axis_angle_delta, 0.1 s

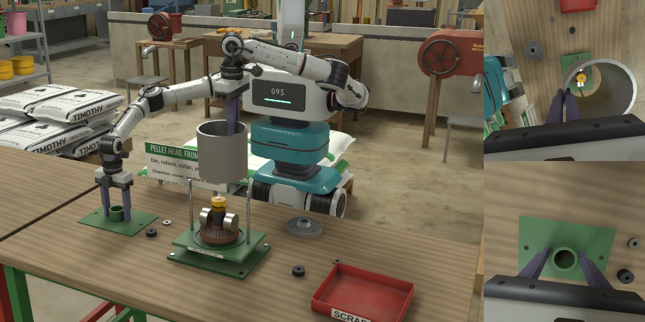R 544 -419 21, 0 0 -100, -5 100 0, 76. L 484 21 377, -2 -1 -100, 100 6 -2, 7. Base. Camera 1768 793 879, -80 -47 -37, -50 87 -1

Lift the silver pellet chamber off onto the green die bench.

right position: -0.1 0.1 1.3; rotation: 0.74 -0.67 0.02 0.1
left position: -1.0 2.9 1.5; rotation: 0.13 -0.99 0.05 1.3; gripper: 0.0
base: 0.0 0.0 0.0
